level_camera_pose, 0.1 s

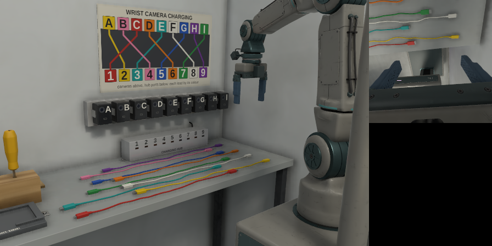R 225 159 1132, 0 100 0, 80 0 60, 110. Camera 401, 0 21 98, 100 -2 0
R556540533500600500580500560110

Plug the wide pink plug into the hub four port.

R556540533499600501581500559110
